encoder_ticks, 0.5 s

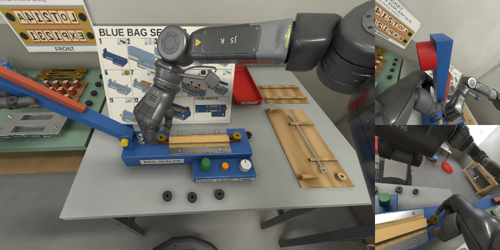R joints 120 12 -110 83 -31 71 96, 427 45 89, 0 -1 -100, -75 66 -1, 18, tips 15 23 125, 15 70 126, 7 43 74, -10 40 66, -22 39 59. L joints 99 97 -85 117 163 -36 12, 432 269 243, -3 -99 -17, -100 3 0, 16, tips 15 -25 124, 15 -66 126, 6 -45 62, -10 -43 55, -22 -41 51. Torso joints 172. Base. Head -4 40. Camera 167 -4 446, 63 -6 -77, -7 -100 1
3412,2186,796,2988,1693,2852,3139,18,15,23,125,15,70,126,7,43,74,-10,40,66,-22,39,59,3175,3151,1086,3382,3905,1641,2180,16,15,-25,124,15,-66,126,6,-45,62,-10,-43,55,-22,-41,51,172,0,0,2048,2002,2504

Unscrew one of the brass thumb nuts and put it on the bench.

3695,2199,524,3314,1674,2239,3813,18,15,23,125,15,70,126,7,43,74,-10,41,66,-22,39,59,3175,3150,1085,3379,3906,1639,2178,1,17,-40,121,17,-51,122,6,-45,62,-10,-43,55,-21,-41,51,172,0,0,2048,2002,2503
